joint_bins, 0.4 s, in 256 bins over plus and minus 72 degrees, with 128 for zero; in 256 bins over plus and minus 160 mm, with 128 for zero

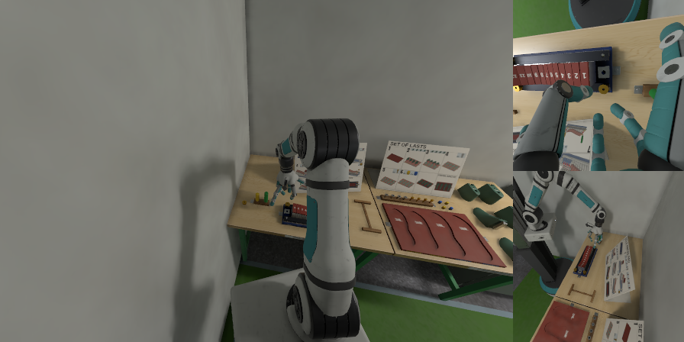R joints 10 31 103 -10 58 -13, 531 -123 933, -23 -11 -97, 96 14 -24, 41, tips 0 -28 146, 111 -36 129, 17 23 147, -17 23 147, -112 -36 130. Torso joints 683. Base. Camera 23 168 1634, 70 -16 -69, -23 -97 0

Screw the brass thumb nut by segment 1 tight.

128 130 129 127 124 60 66 128 128 128 128 128 128 128 128 128 128 128 128 128 128 128 128 128 128 128
